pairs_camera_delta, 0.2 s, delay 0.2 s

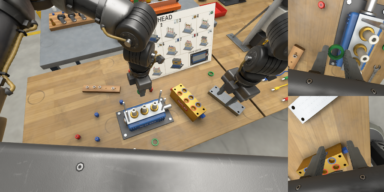R 327 8 548, 0 50 87, 34 82 -47, 44. L -13 -25 566, 0 49 87, 34 82 -46, 31. Base. Head 3 60. Camera 620, 0 -50 -87

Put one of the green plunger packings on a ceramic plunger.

R: position x=+0 y=+0 z=+0 | L: position x=+14 y=+48 z=-40 rotation rx=-0.4 ry=-0.1 rz=+0.0 grip=-30 | base forward=+0 left=+0 turn_left=+0.0
